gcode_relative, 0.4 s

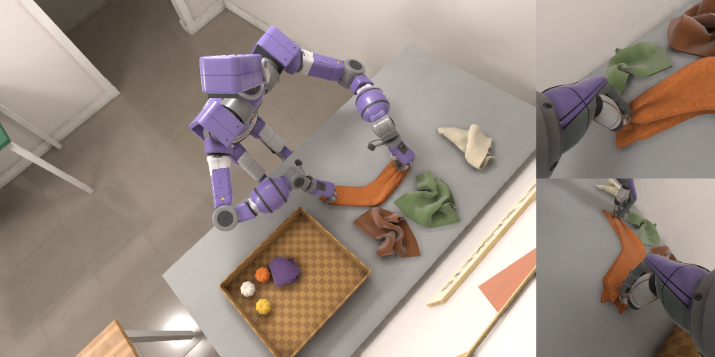R 456 -102 23, 0 0 -100, 88 47 0, 0, tips 15 43 122, 21 57 125, 4 56 124, -12 56 122. L 646 157 23, 0 1 -100, -100 7 0, 0, tips 13 -44 121, 20 -55 124, 4 -55 124, -12 -55 122. Base. Camera 760 -518 1311, -39 24 -89, 80 57 -19

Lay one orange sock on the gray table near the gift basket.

T1 G91 G1 X-3.7 Y-1.6 Z-0.5 A0.0 B0.0 C0.0 S22.6
T1 M100 (thumb) -0.4 -9.1 1.0
T1 M100 (index) 0.1 7.0 0.4
T1 M100 (middle) 0.1 7.1 0.3
T1 M100 (ring) 0.0 6.6 -0.1
T2 G91 G1 X0.3 Y-0.7 Z-0.8 A0.0 B0.0 C0.0 S22.6
T2 M100 (thumb) -0.2 8.0 1.1
T2 M100 (index) 2.0 -10.8 0.4
T2 M100 (middle) 0.0 -6.5 0.4
T2 M100 (ring) 0.0 -7.4 -0.1
